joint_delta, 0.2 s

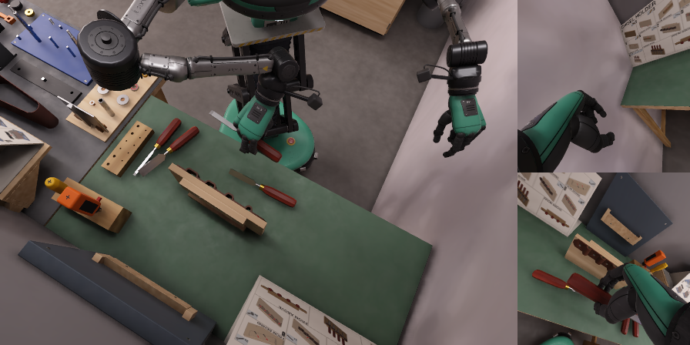R joints 95 44 -106 132 58 -107 138, 367 -157 1007, 0 0 -100, 62 -78 0, 21, tips 15 28 124, 24 64 125, 7 64 125, -10 43 56, -22 42 50. L joints 9 56 -6 120 39 -60 27, 509 301 1031, 26 -2 -97, -96 8 -26, 19, tips 15 -23 125, 15 -71 125, 6 -44 74, -10 -40 66, -22 -39 60. Torso joints 343. Base. Camera 683 -268 1732, -31 12 -94, 27 96 4

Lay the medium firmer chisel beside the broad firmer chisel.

R446468454474420545511485t502522493i498488496m499489495r500500500l500500501 L500501501501501500500500t500500500i500500500m500500500r500500500l500500500 B500500500
